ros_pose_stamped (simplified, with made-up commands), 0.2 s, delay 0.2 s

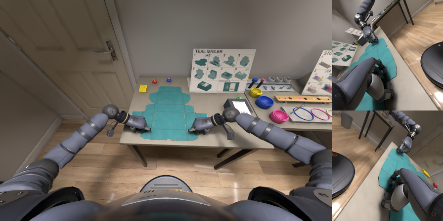R 414 -179 -3, 1 12 -99, 4 99 12, 15, tips 17 26 105, 18 69 107, 6 43 74, -10 40 66, -22 39 60. L 423 140 -3, 0 -12 -99, 3 99 -12, 15, tips 17 -26 105, 18 -69 107, 6 -43 74, -10 -40 66, -22 -39 60. Base. Head 0 53. Camera 123 0 606, 61 0 -80, 0 -100 0
right_pose: {position: {x: 0.4136, y: -0.1786, z: -0.0030}, orientation: {x: 0.018, y: 0.998, z: 0.060, w: 0.003}}
right_gripper: {position: 0.0149}
right_thumb: {thumb_x: 0.0170, thumb_y: 0.0261, thumb_z: 0.1053}
right_index: {index_x: 0.0176, index_y: 0.0687, index_z: 0.1075}
right_middle: {middle_x: 0.0063, middle_y: 0.0434, middle_z: 0.0743}
right_ring: {ring_x: -0.0100, ring_y: 0.0400, ring_z: 0.0663}
right_little: {little_x: -0.0215, little_y: 0.0391, little_z: 0.0599}
left_pose: {position: {x: 0.4231, y: 0.1404, z: -0.0030}, orientation: {x: 0.017, y: 0.998, z: -0.059, w: 0.001}}
left_gripper: {position: 0.0150}
left_thumb: {thumb_x: 0.0171, thumb_y: -0.0260, thumb_z: 0.1053}
left_index: {index_x: 0.0176, index_y: -0.0687, index_z: 0.1075}
left_middle: {middle_x: 0.0063, middle_y: -0.0434, middle_z: 0.0745}
left_ring: {ring_x: -0.0099, ring_y: -0.0398, ring_z: 0.0660}
left_little: {little_x: -0.0217, little_y: -0.0387, little_z: 0.0596}
base: {forward: 0.0000, left: 0.0000, turn_left: 0.000}
head: {pan: 0.000, tilt: 0.921}

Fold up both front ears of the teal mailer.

right_pose: {position: {x: 0.4146, y: -0.1672, z: -0.0043}, orientation: {x: 0.022, y: 0.998, z: 0.060, w: -0.001}}
right_gripper: {position: 0.0169}
right_thumb: {thumb_x: 0.0171, thumb_y: 0.0246, thumb_z: 0.1069}
right_index: {index_x: 0.0176, index_y: 0.0688, index_z: 0.1074}
right_middle: {middle_x: 0.0063, middle_y: 0.0434, middle_z: 0.0744}
right_little: {little_x: -0.0213, little_y: 0.0391, little_z: 0.0600}
left_pose: {position: {x: 0.4249, y: 0.1302, z: -0.0038}, orientation: {x: 0.017, y: 0.998, z: -0.061, w: -0.001}}
left_gripper: {position: 0.0170}
left_thumb: {thumb_x: 0.0172, thumb_y: -0.0245, thumb_z: 0.1069}
left_index: {index_x: 0.0176, index_y: -0.0688, index_z: 0.1074}
left_middle: {middle_x: 0.0063, middle_y: -0.0434, middle_z: 0.0746}
left_ring: {ring_x: -0.0099, ring_y: -0.0398, ring_z: 0.0659}
left_little: {little_x: -0.0215, little_y: -0.0386, little_z: 0.0596}
base: {forward: -0.0001, left: 0.0000, turn_left: -0.001}
head: {pan: 0.001, tilt: 0.920}
